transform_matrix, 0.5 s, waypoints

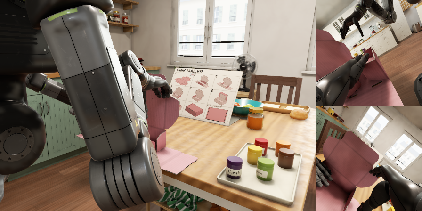R 404 -93 184, 42 6 -90, 89 14 43, 96, tips 15 -12 123, 21 106 124, 4 106 125, -12 108 122, -28 105 102. L 401 109 0, -12 -47 -88, -4 88 -47, 27, tips 55 -104 74, 27 -143 96, 5 -150 106, -18 -145 97, -40 -123 85. Base. Camera -186 -553 353, 78 58 -22, 60 -80 1
right matrix: -0.154 0.892 0.424 0.404 0.988 0.140 0.064 -0.093 -0.002 0.429 -0.903 0.184; gripper: 0.096; thumb: 0.015 -0.012 0.123; index: 0.021 0.106 0.124; middle: 0.004 0.106 0.125; ring: -0.012 0.108 0.122; little: -0.028 0.105 0.102
left matrix: -0.993 -0.036 -0.116 0.401 0.023 0.884 -0.467 0.109 0.120 -0.466 -0.876 0.000; gripper: 0.027; thumb: 0.055 -0.104 0.074; index: 0.027 -0.143 0.096; middle: 0.005 -0.150 0.106; ring: -0.018 -0.145 0.097; little: -0.040 -0.123 0.085
base: 0.000 0.000 0.000

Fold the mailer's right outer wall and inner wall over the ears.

right matrix: -0.155 0.894 0.420 0.396 0.988 0.141 0.063 -0.102 -0.002 0.424 -0.905 0.183; middle: 0.004 0.107 0.125; ring: -0.012 0.107 0.122; little: -0.029 0.104 0.102
left matrix: -0.992 -0.037 -0.121 0.399 0.024 0.884 -0.467 0.109 0.124 -0.466 -0.876 -0.004; gripper: 0.029; thumb: 0.056 -0.103 0.075; index: 0.027 -0.144 0.096; middle: 0.004 -0.153 0.102; little: -0.041 -0.123 0.085
